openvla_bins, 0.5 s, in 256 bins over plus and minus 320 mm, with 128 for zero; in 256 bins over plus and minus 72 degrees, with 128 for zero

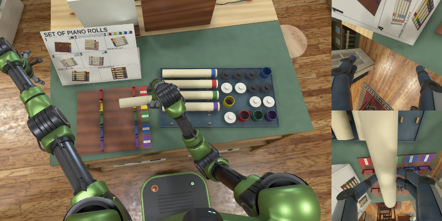R -70 -53 1123, -32 31 90, 12 95 -28, 37, tips 0 -27 144, 12 27 147, -12 26 146. L -601 -196 1110, -14 -19 97, 36 90 23, 126, tips 0 75 145, 12 -74 147, -12 -74 147. Base. Camera 1194, 0 -30 -95

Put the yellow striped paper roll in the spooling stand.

70 128 129 127 129 125 44 128 128 128 128 128 128 128 128 128 128 128 128 128 128 128 255 128 128 128 128 128 128 128 128 128 128 128 128
